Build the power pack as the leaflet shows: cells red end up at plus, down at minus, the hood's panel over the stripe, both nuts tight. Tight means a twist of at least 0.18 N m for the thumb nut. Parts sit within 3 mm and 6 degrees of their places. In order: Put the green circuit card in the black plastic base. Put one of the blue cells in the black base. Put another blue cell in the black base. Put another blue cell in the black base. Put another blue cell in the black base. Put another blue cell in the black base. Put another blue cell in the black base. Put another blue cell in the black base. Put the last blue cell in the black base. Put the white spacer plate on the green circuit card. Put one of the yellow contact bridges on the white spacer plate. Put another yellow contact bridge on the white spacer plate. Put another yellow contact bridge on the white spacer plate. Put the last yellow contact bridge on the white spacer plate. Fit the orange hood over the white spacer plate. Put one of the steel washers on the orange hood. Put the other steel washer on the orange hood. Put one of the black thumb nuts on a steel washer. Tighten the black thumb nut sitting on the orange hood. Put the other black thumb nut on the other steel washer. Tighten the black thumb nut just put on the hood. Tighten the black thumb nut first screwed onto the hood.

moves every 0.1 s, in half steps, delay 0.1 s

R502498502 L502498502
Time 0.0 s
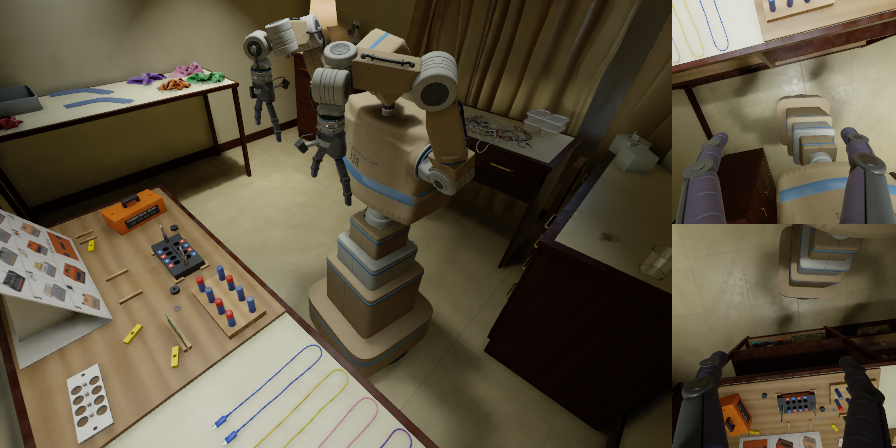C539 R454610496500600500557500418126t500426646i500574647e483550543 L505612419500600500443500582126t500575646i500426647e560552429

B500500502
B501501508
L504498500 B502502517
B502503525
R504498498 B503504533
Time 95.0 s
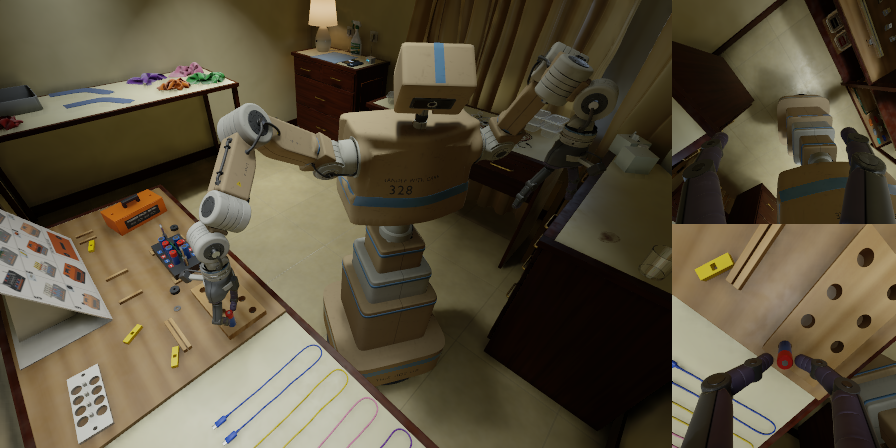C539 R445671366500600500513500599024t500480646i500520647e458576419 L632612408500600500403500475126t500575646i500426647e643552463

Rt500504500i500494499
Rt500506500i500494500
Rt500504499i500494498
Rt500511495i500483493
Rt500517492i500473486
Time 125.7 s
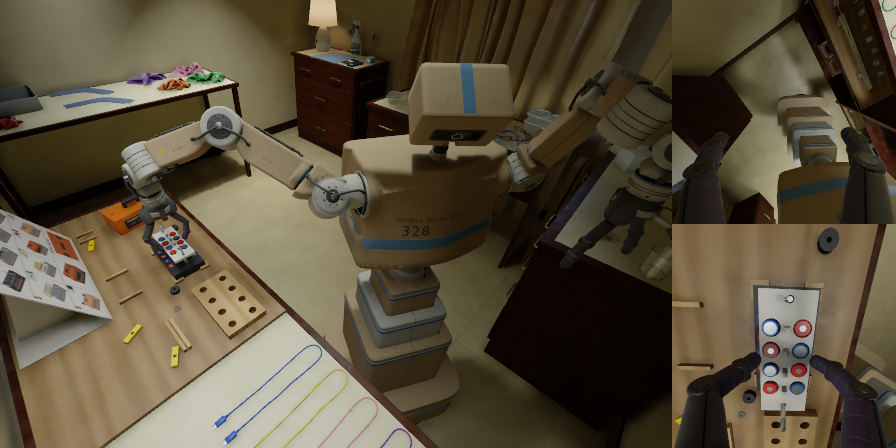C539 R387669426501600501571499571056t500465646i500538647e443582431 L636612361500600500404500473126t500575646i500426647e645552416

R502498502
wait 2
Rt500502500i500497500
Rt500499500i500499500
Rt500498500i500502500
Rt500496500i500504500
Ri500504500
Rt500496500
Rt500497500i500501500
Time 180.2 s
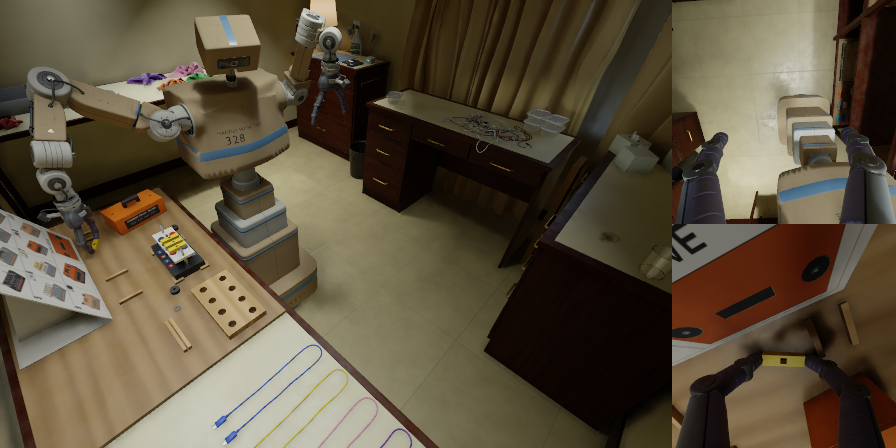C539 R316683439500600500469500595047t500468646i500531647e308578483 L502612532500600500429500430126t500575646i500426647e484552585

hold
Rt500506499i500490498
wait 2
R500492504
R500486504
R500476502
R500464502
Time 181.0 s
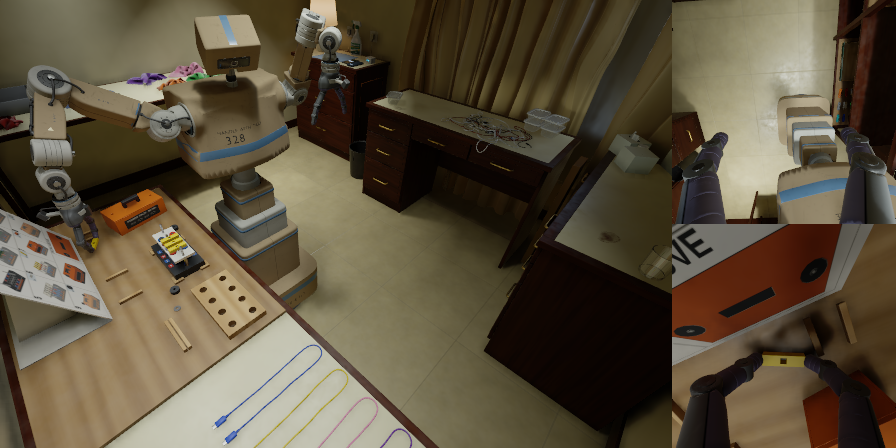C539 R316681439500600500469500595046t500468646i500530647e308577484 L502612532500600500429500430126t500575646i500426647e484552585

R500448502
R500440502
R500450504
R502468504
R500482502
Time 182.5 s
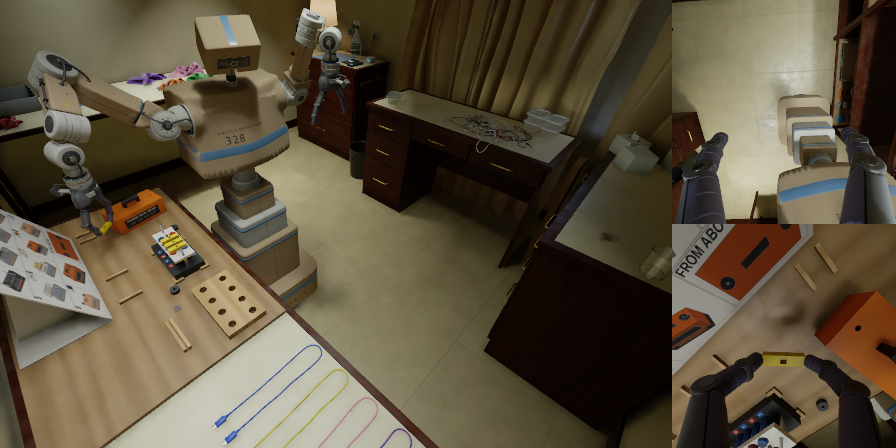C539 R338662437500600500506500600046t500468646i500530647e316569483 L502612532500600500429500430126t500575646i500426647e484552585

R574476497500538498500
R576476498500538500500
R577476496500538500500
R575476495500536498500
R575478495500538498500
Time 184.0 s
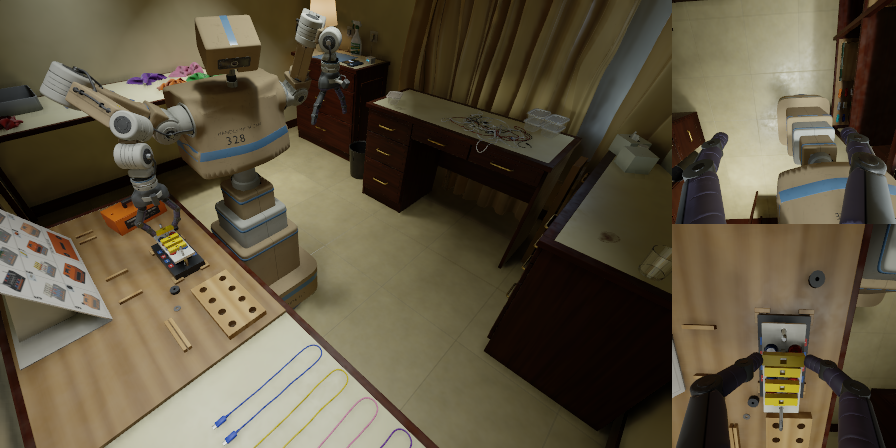C539 R381661434500600500571500570046t500468646i500530647e337569463 L502612532500600500429500430126t500575646i500426647e484552585

R500502502504500502500
R500508502506498504500
R500508502506498504500
R500506502502500502500
R498504502
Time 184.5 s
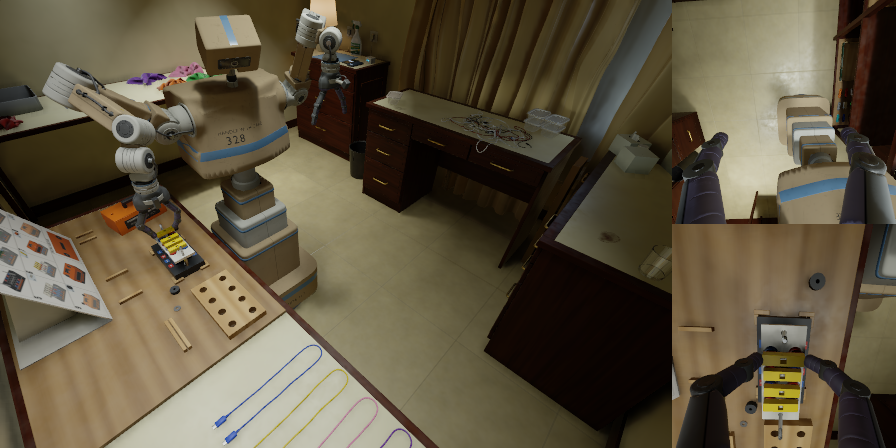C539 R381664434497600504571499571046t500468646i500530647e340570461 L502612532500600500429500430126t500575646i500426647e484552585

R498504504
R500504504
hold
R500500502
hold
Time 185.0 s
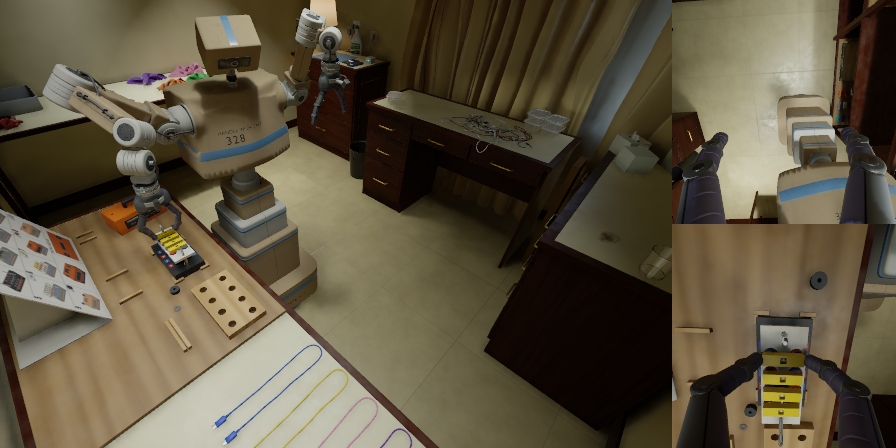C539 R380665434497600504571499571046t500468646i500530647e340570461 L502612532500600500429500430126t500575646i500426647e484552585

hold
hold
R500498504
R500502504
hold
hold
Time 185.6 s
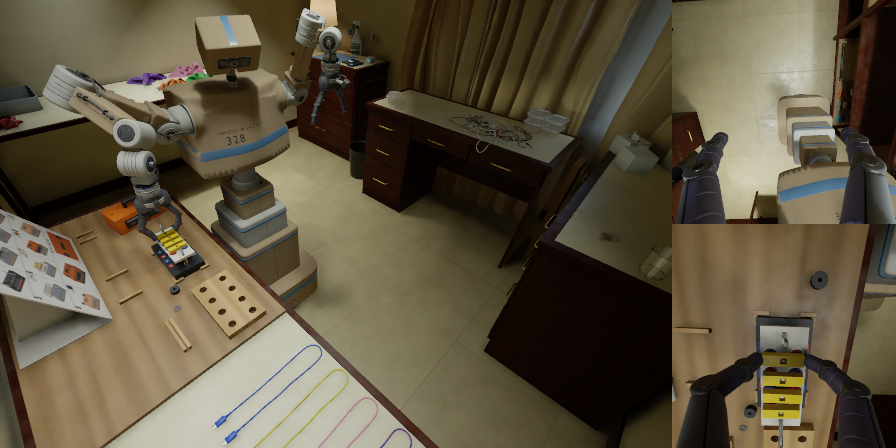C539 R380665434497600503571499571047t500467646i500531647e340571460 L502612532500600500429500430126t500575646i500426647e484552585

hold
Rt500503499i500495499
Rt500499500i500499500
Rt500498500i500502500
Rt500496500i500504500
Rt500495500i500507500
R500496502
Rt500498500i500503500
hold
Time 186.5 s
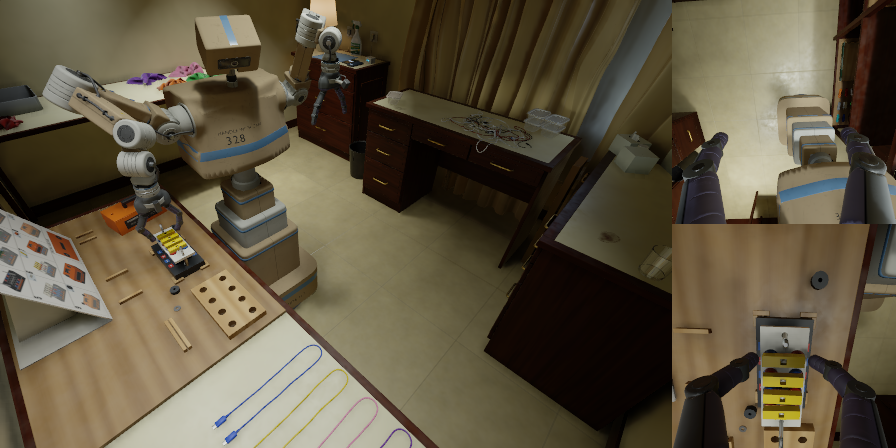C539 R380665434497600504571499571058t500462646i500537647e340571460 L502612532500600500429500430126t500575646i500426647e484552585

R500484504498500500500
R500462504496500498500
R500446504496500498500
R500442504496500498500
R500454504496500498500
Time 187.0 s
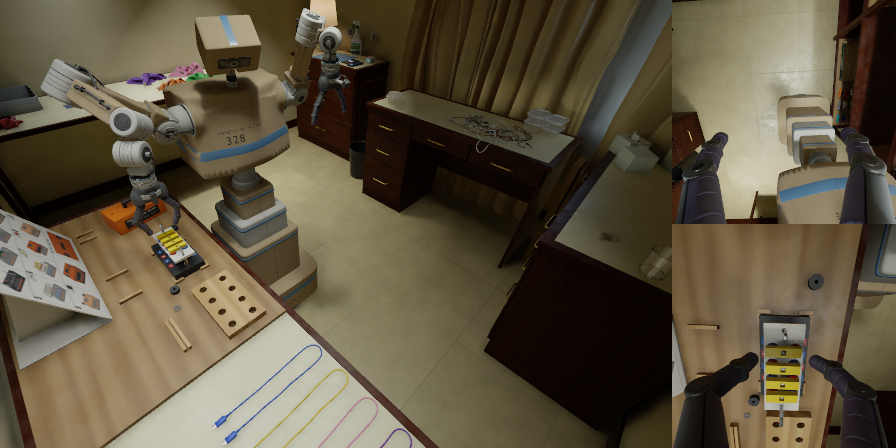C539 R380656434499600501571500571058t500462646i500537647e338567465 L502612532500600500429500430126t500575646i500426647e484552585

R500476502
hold
hold
hold
B501503500
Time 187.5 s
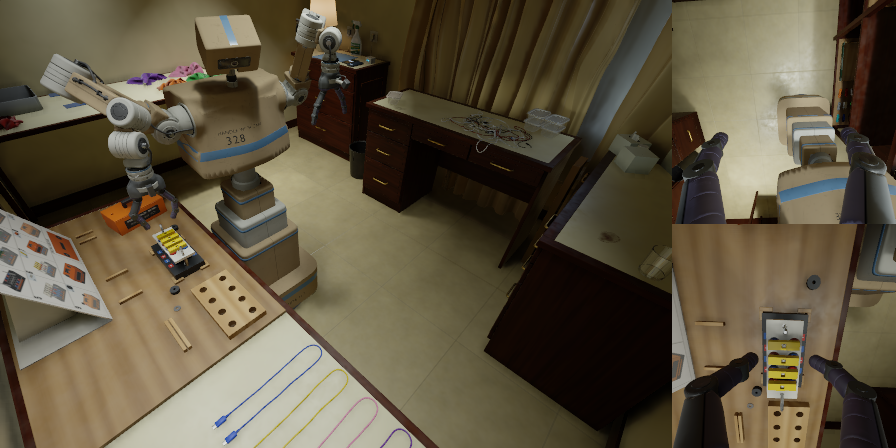C539 R380654434500600500571500571058t500462646i500537647e338566466 L502612532500600500429500430126t500575646i500426647e484552585

B503510500
B507521501
B510533501
B514543502
B516550502
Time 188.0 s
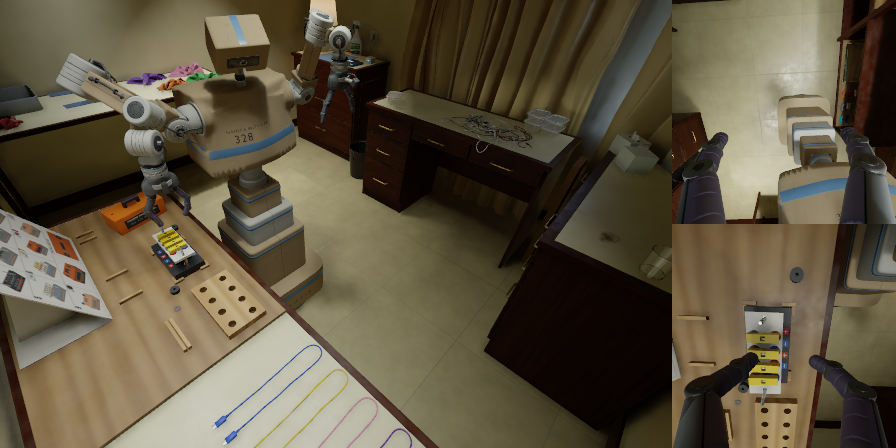C539 R394654440500600500570500571058t500462646i500537647e351566472 L515612539500600500429500430126t500575646i500426647e497552592

B518557502
B520562502
B520562503
B520562503
B519560502
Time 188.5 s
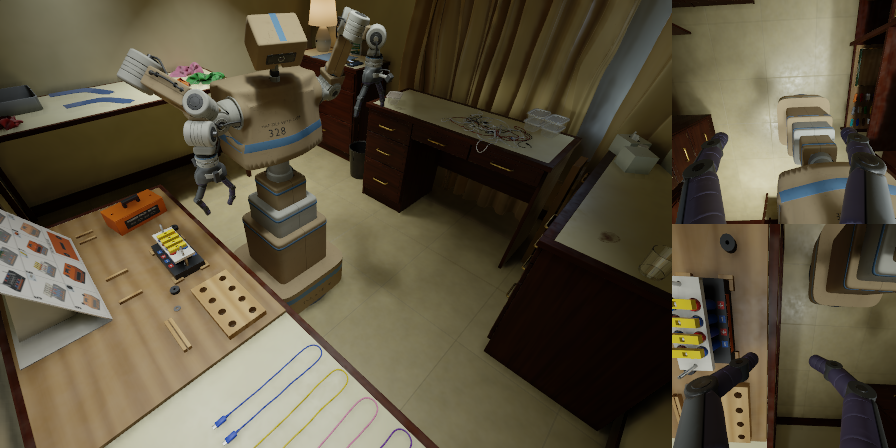C539 R424654455500600500570500572058t500462646i500537647e381566487 L545612555500600500429500429126t500575646i500426647e526552607

B518556502
B515547502
B512539502
B509528501
B505517500
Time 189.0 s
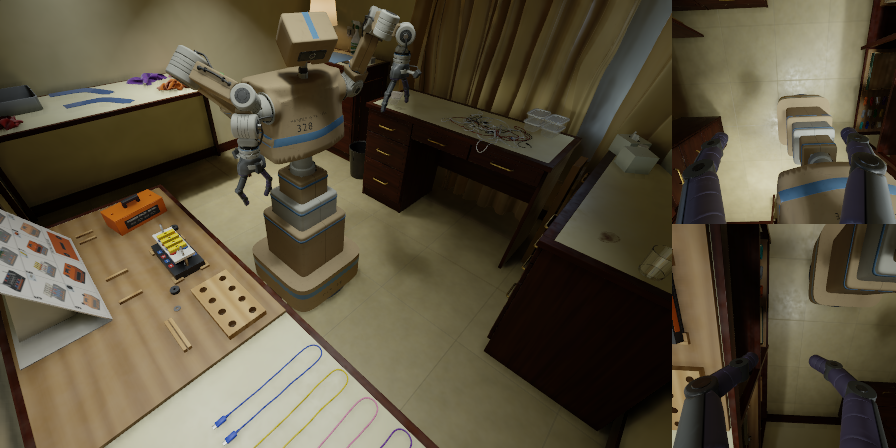C539 R447653466499600500569501572058t500462646i500537647e403566498 L567612567500600500430500429126t500575646i500426647e548552619

hold
hold
hold
hold
hold
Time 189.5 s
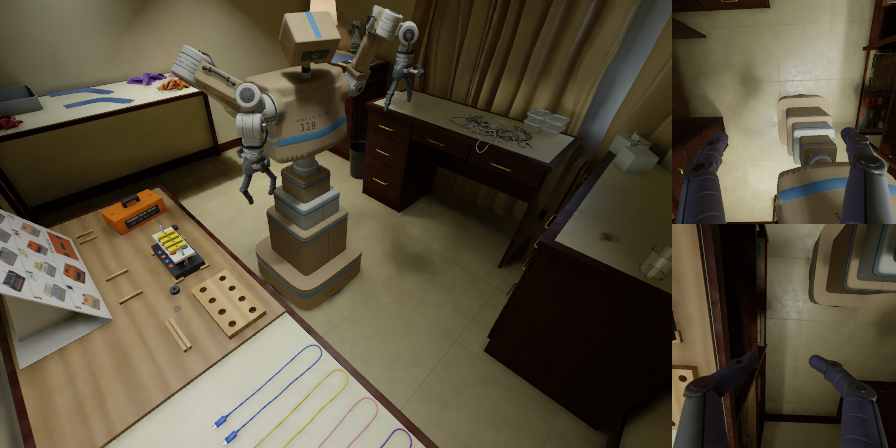C539 R448654467500600500569500572058t500462646i500537647e405566499 L568612567500600500430500429126t500575646i500426647e549552620

hold
hold
hold
R478476504500508500500t500510500i500490500
R453458507500518500500t500512500i500488500
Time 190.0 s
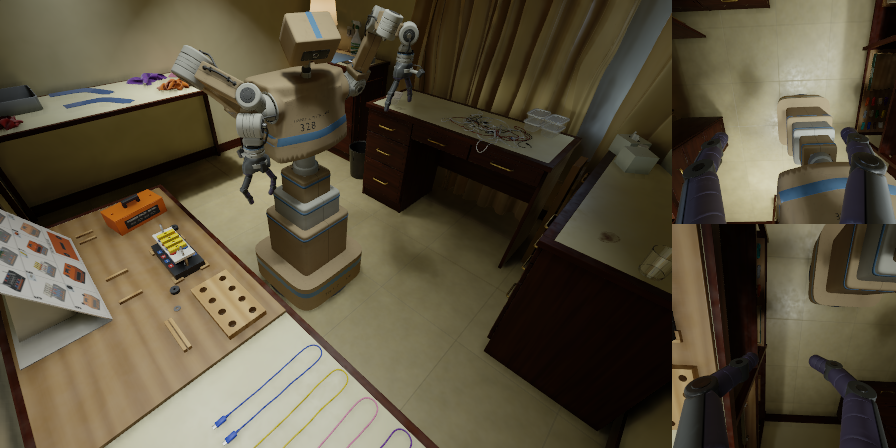C539 R445651467500600500572500569050t500466646i500533647e403566500 L568612567500600500430500429126t500575646i500426647e549552620

R423464510500528500500t500512500i500488500
R401486513500534500500t500505500i500495500
R389498512500536502500t500505499i500493498e435514541
R389502512500538502500t500505500i500495500e448504550
R389500514500540502500t500503499i500496499e454504551
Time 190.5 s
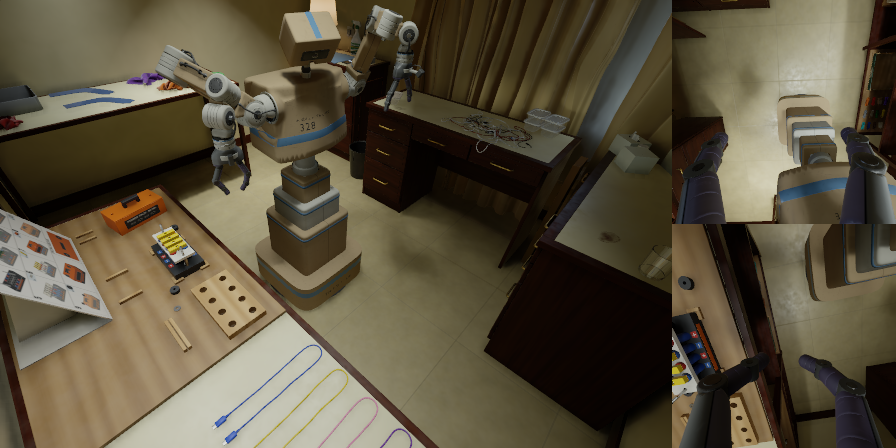C539 R421649469501600500589499546029t500477646i500522646e386568511 L568612567500600500430500429126t500575646i500426647e549552620

R389500514500538502500t500505499i500493498e460506547
R387502514500538502500t500501500i500498500e474496548
R389502512500538504500t500504499i500494499e485494543
R387500512500540504500t500500501i500500501e483500535
R389500512500538502500t500504499i500495499e484506527
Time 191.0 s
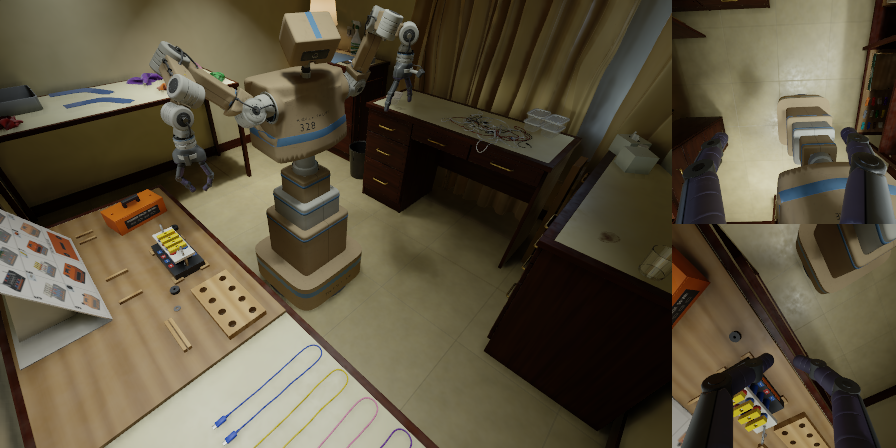C539 R392650471501600500599499513019t500481645i500517645e378569524 L568612567500600500430500429126t500575646i500426647e549552620

R387502512500538502500t500498501i500503501
R389502512500538504500
R389500512500538504500
R389500512500538502500
R389502512500538502500
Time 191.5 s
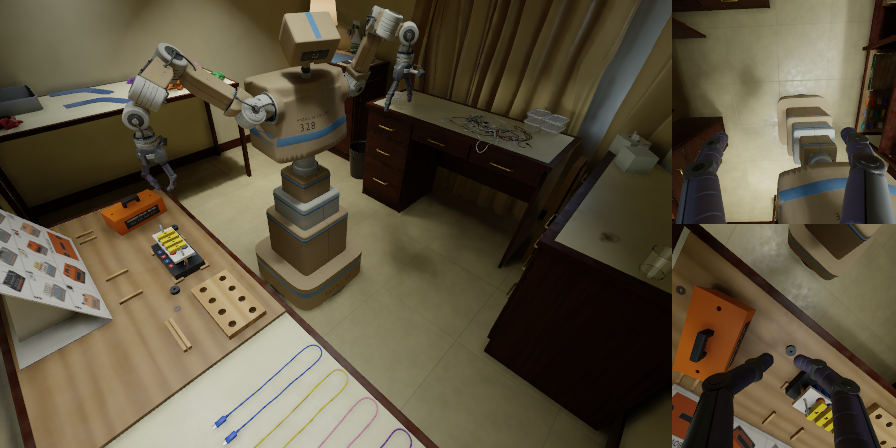C539 R362651473501600500597499477023t500480646i500519646e375572526 L568612567500600500430500429126t500575646i500426647e549552619

R389502512500538504500
R393504512500538504500
R399506511500536504500
R423512508500526504500
R451518506500516502500
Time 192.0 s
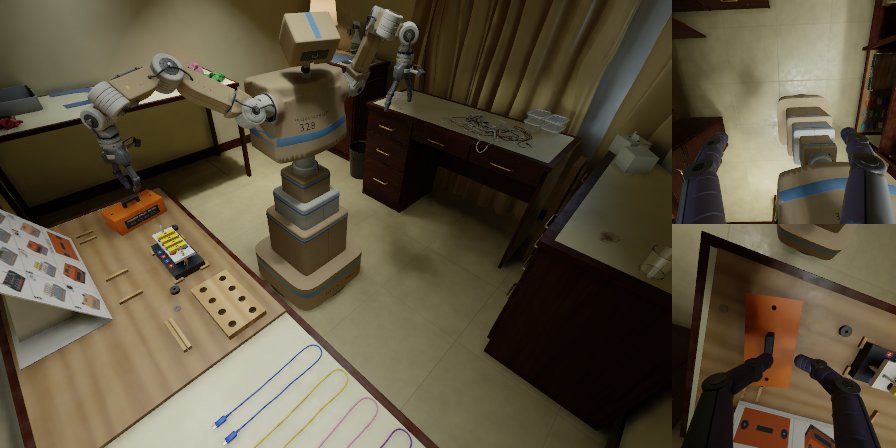C539 R337654475501600500586499449023t500480646i500519646e374578517 L568612567500600500430500429126t500575646i500426647e549552619

R478512504500508502500
hold
hold
R500498502
hold
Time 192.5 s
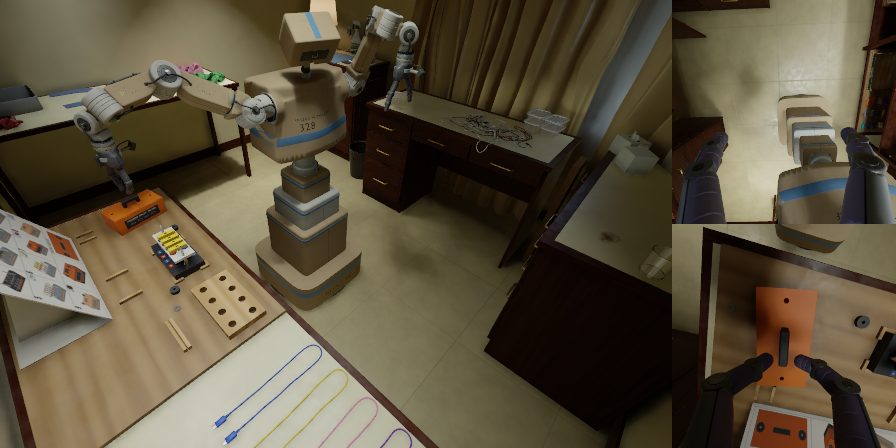C539 R334656476500600500584500446023t500479646i500519646e373580516 L568612567500600500430500429126t500575646i500426647e549552620

hold
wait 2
R502496504
hold
R502496502
hold
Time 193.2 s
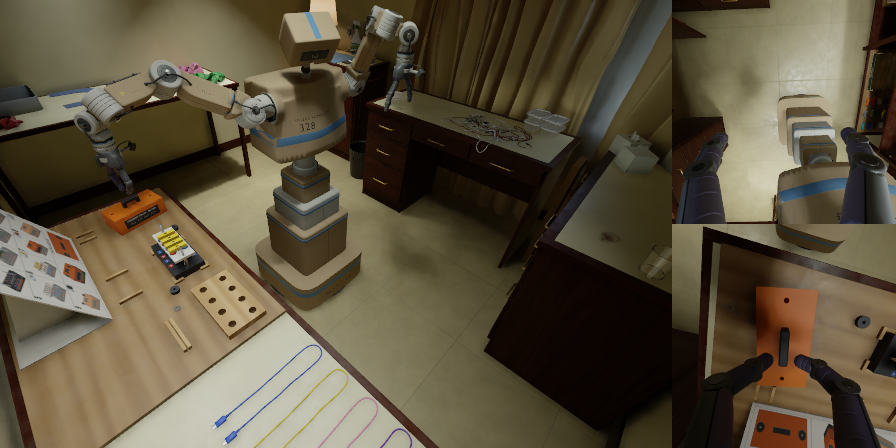C539 R334656475500600500584500446023t500479646i500519646e373580516 L568612567500600500430500429126t500575646i500426647e549552619

hold
R502498504
R502506504498502500500
R504520502498504500500
R504532502
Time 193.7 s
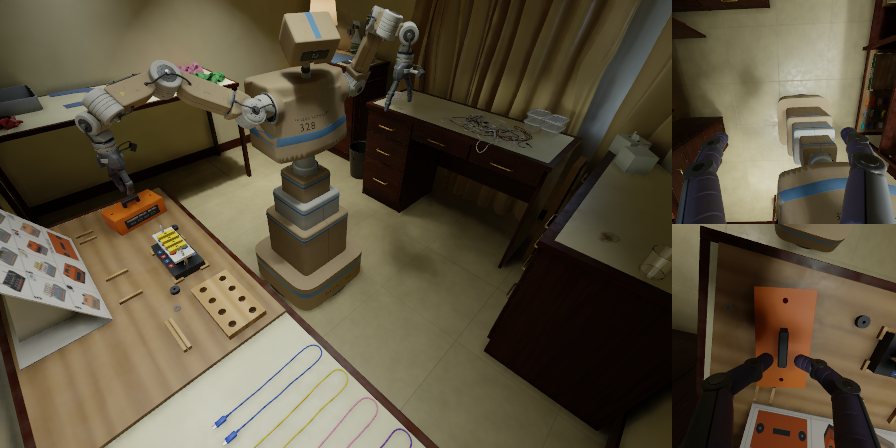C539 R334658475500600500583500444023t500479646i500519646e371581517 L568612567500600500430500429126t500575646i500426647e549552619

R502534502
R500526504
R500518504
R500508504
hold
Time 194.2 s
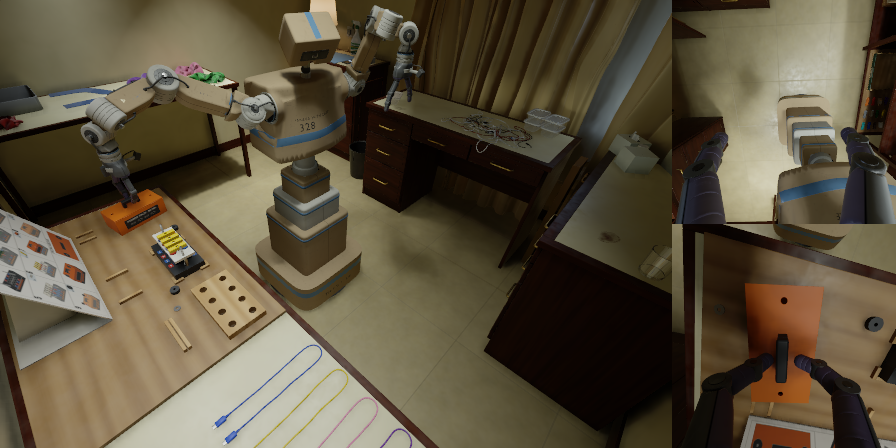C539 R334665475500600500583500444023t500479646i500519646e369584519 L568612567500600500430500429126t500575646i500426647e549552619

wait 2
Rt500505500i500496500
hold
Rt500505500i500496500
Rt500505500i500496500
Rt500499500i500496500
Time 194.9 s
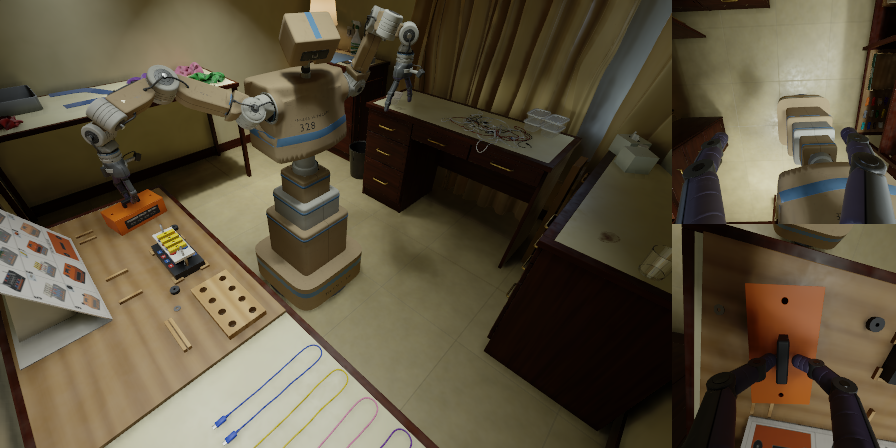C539 R334665476500600500583500444014t500485646i500515646e369584519 L568612567500600500430500429126t500575646i500426647e549552619

Ri500496500
Rt500501500i500499500
Rt500511496i500489495
Rt500519492i500478489
Rt500522489i500471483
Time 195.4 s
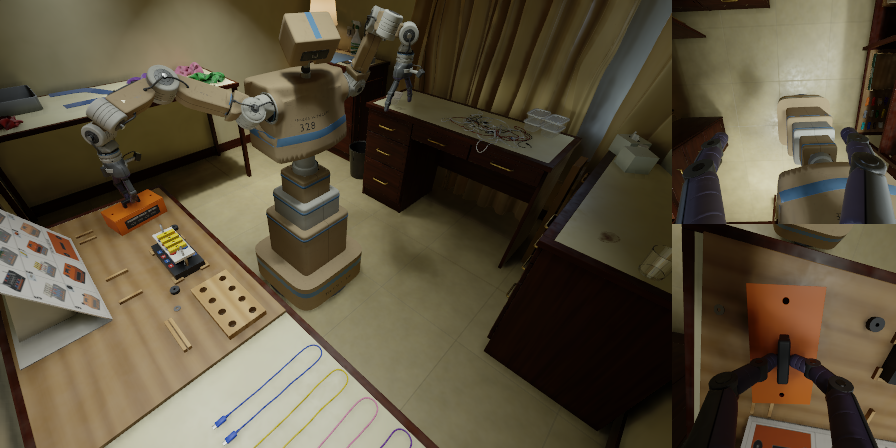C539 R334665475500600500583500444009t500487645i500512646e369584519 L568612567500600500430500429126t500575646i500426647e549552619

R502488502t500520490
R502476502i500471484
R500454504
R500430504
R502430504e531464484
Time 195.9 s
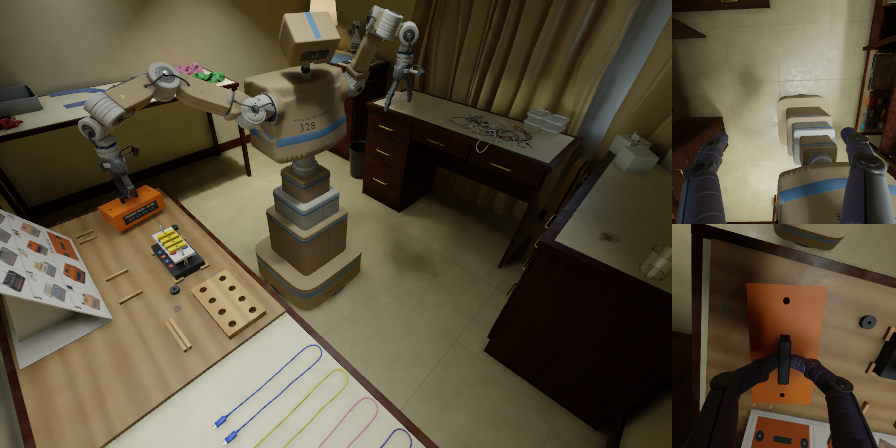C539 R334657476500600500583500444008t500488645i500512646e372580518 L568612567500600500430500429126t500575646i500426647e549552620

R502446502e525472486
R502470504e515486489
Re506496494
hold
R500496502
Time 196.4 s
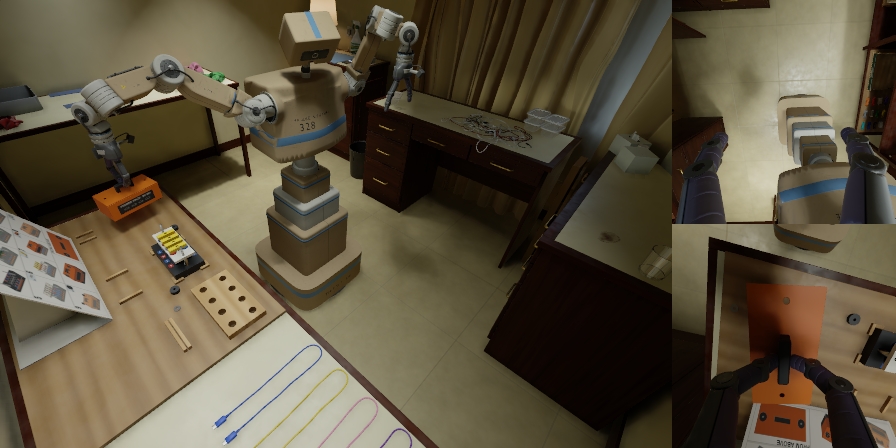C539 R334649476500600500583500444008t500488645i500512646e376576516 L568612567500600500430500429126t500575646i500426647e549552620

hold
hold
R521482485500484500500
R543466465500468500500
R558456450500454502500
R566452443500448500500
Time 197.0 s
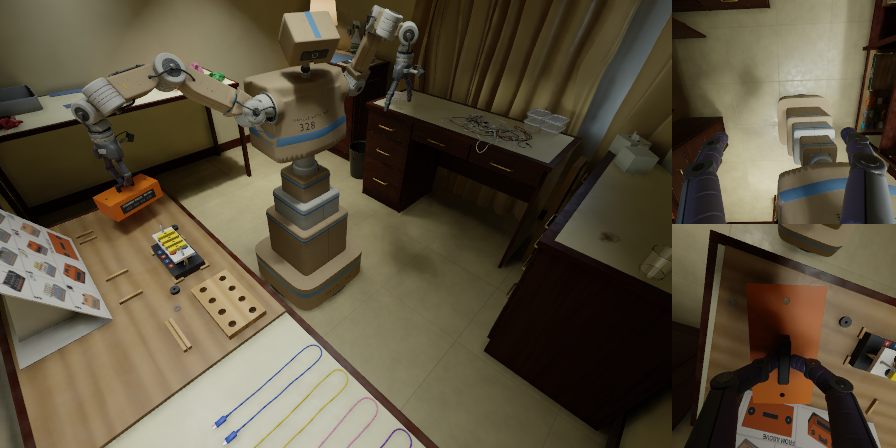C539 R340645470500600500591500458008t500488645i500512646e381572512 L568612567500600500430500429126t500575646i500426647e550552620

R568452441498446498500
R569454439498444498500
R571466435498444500500
R575480431500444500500
R577490431500444500500
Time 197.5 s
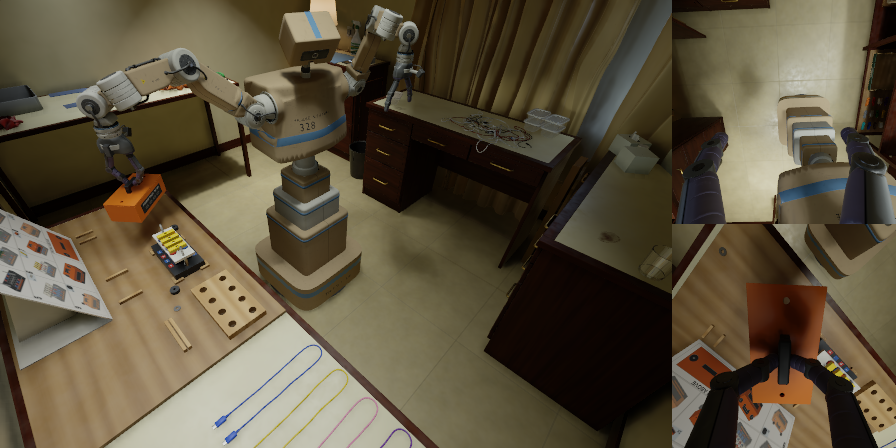C539 R361635451499600501599501513008t500488645i500512646e396568502 L568612567500600500430500429126t500575646i500426647e549552620

R575494433498446498500
R575494433498446498500
R575496433498446498500
R573506435498446498500
R567522439496448498500
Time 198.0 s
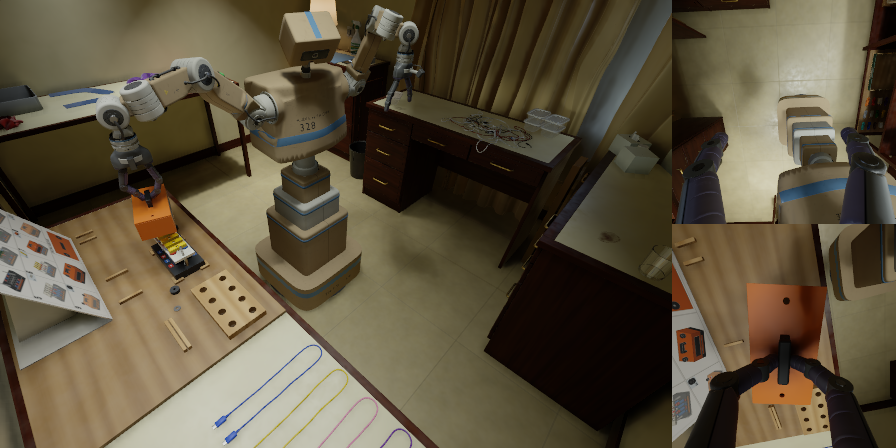C539 R382636432499600501580500560008t500488645i500512646e409572491 L568612567500600500430500429126t500575646i500426647e549552620

R541550461496468500500
R517570485
R504564498
R500544502
R500520502
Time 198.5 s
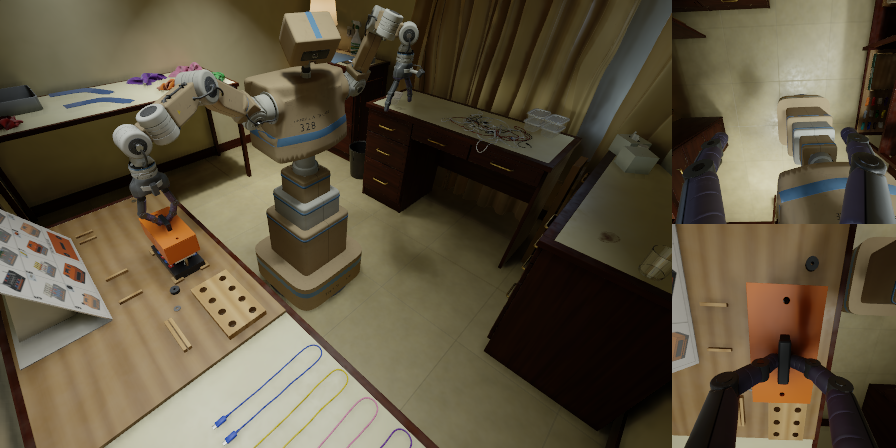C539 R388651427499600500571500571008t500488645i500512646e408577488 L568612567500600500430500429126t500575646i500426647e549552620

R500506504
hold
hold
hold
hold
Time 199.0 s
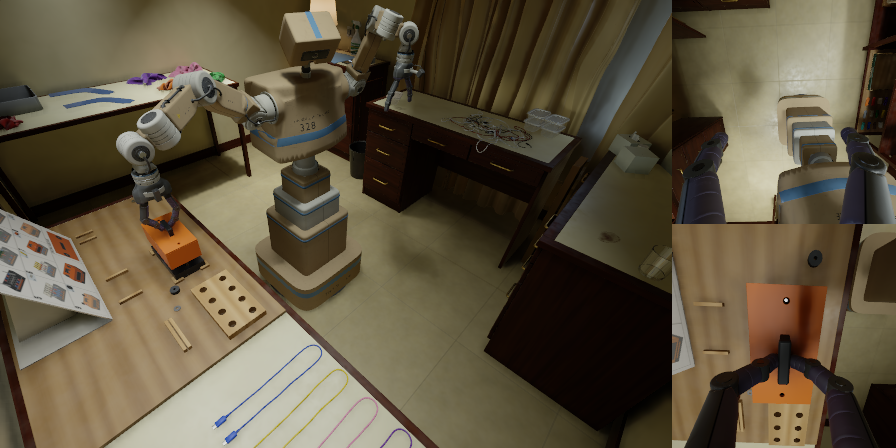C539 R388652427499600500571501570008t500488645i500512646e407577488 L568612567500600500430500429126t500575646i500426647e549552620

hold
hold
hold
R498504504502498498500
R498510504502498496500
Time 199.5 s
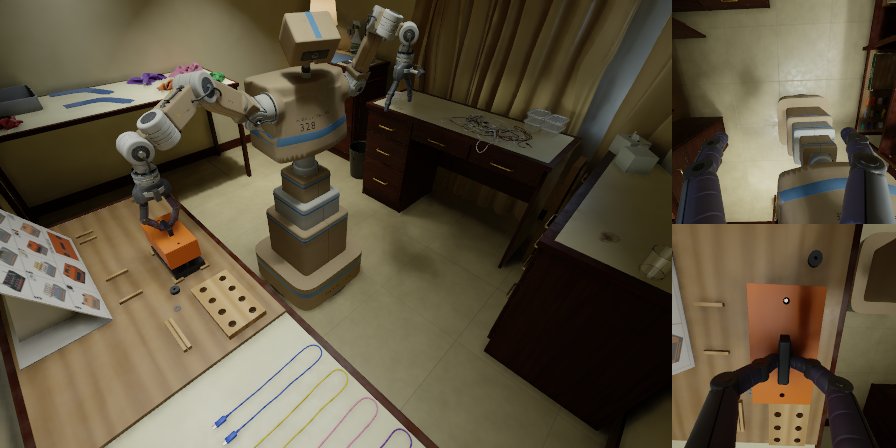C539 R387653427500600500571500571008t500488645i500512646e407578487 L568612567500600500430500429126t500575646i500426647e549552620

R498510504502500498500
R500506504
R502506504
R502506504
R500506504
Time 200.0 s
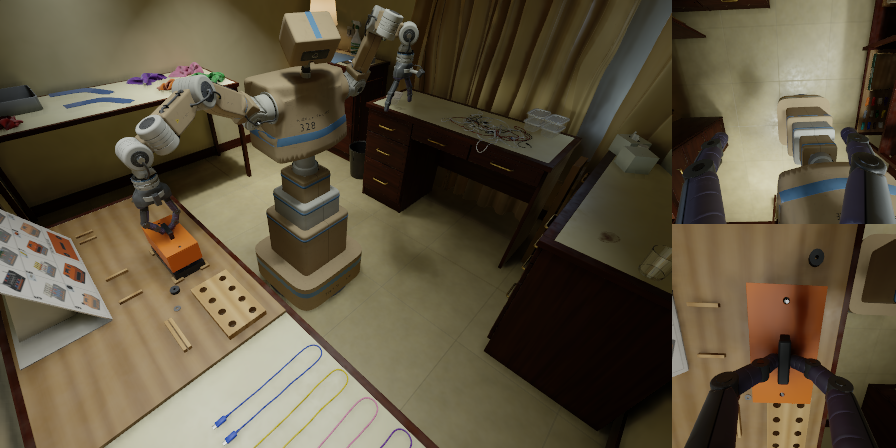C539 R387656427501600502571498571008t500488645i500512646e407580487 L568612567500600500430500429126t500575646i500426647e549552620

R500508504
R500508504
R500504504
hold
hold
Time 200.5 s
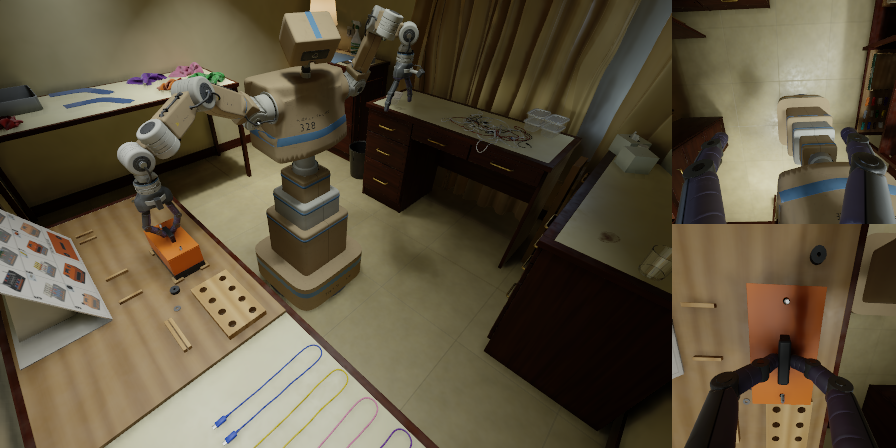C539 R387659427501600502571498571008t500488645i500512646e406581486 L568612567500600500430500429126t500575646i500426647e549552620

hold
Rt500510496i500485494
Rt500499500i500499500
Rt500498500i500502500
Rt500496500i500504500
Rt500495500i500505500
Rt500495500i500506500
Ri500504500
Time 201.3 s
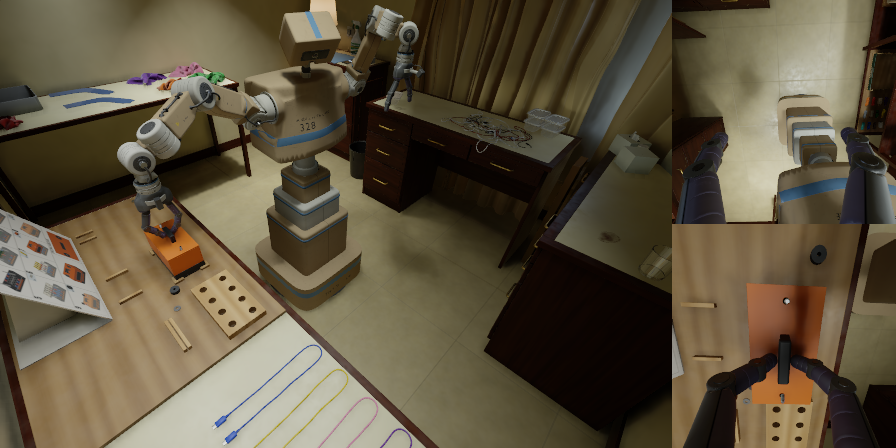C539 R387659427501600501571498571018t500482646i500517646e406581486 L568612567500600500430500429126t500575646i500426647e549552620

hold
R502488504
R502474504498500500500
R500464504
R500460504498500502500
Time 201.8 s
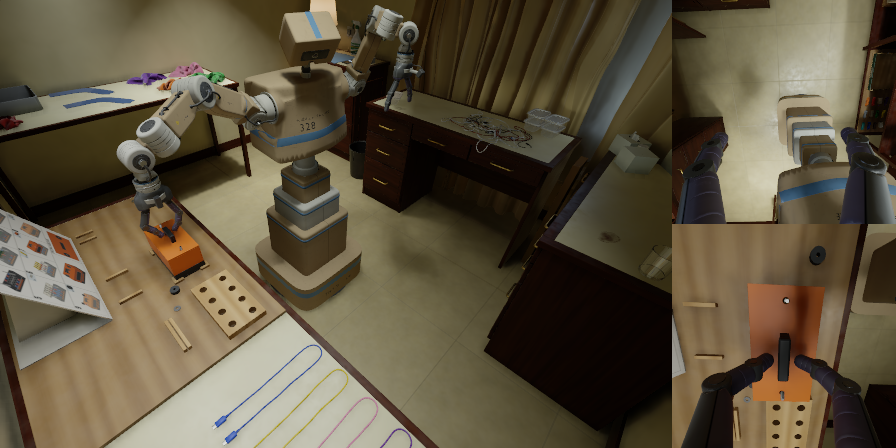C539 R387656427501600501571499571023t500480646i500520646e407579487 L568612567500600500430500429126t500575646i500426647e549552620

R500470504
R502484504
R500494504
hold
hold
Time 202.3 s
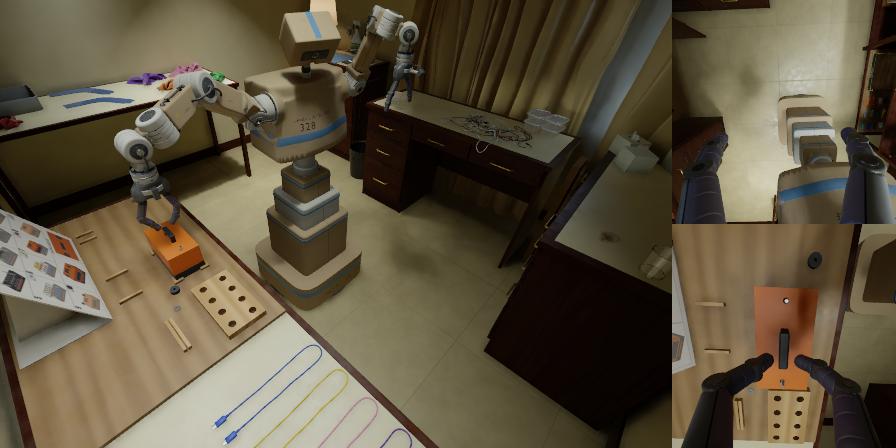C539 R387651426500600500571500571023t500480646i500520646e408577488 L568612567500600500430500429126t500575646i500426647e549552620

Rt500497501i500503501
Rt500484505i500516505
Rt500465505i500535505
Rt500457501i500546500
Rt500463497i500541496
Rt500478496i500525495
